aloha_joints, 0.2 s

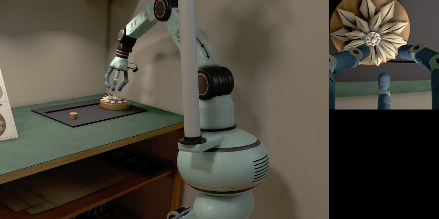R joints 14 32 79 17 58 -93, 563 -86 107, 8 19 -98, 32 92 21, 44, tips 0 -30 147, 26 15 147, -26 15 147. Torso joints 188. Base. Camera -804 1252 518, 60 -76 -25, -77 -63 9
[0.239, 0.565, 1.376, 0.298, 1.006, -1.629, 0.31, 0.000, -0.030, 0.147, 0.026, 0.015, 0.147, -0.026, 0.015, 0.147, 0.188, 0.000, 0.000, 0.000]

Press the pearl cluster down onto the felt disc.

[0.242, 0.548, 1.371, 0.294, 1.028, -1.624, 0.55, 0.000, -0.048, 0.147, 0.042, 0.024, 0.147, -0.042, 0.024, 0.147, 0.188, 0.000, 0.000, 0.000]
